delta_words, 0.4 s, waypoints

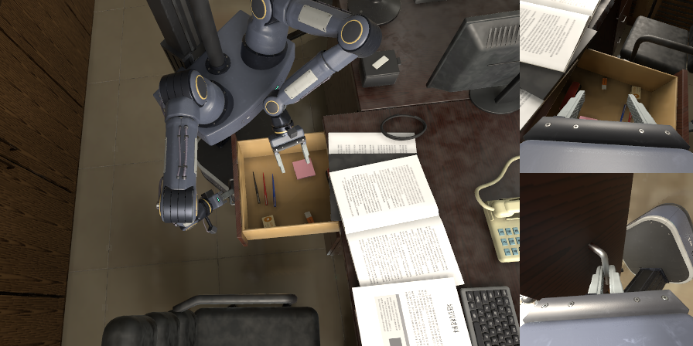R -230 1358 422, 57 60 57, -69 72 -6, 10. L 19 1179 462, 24 72 -65, -94 0 -35, 79. Camera 1438, -8 94 34, 100 8 0

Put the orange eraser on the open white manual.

R left 1 down 2 near 4 tipleft 1 close 10 L right 27 down 125 near 87 tipnear 4 ccw 11 tipright 2 close 34
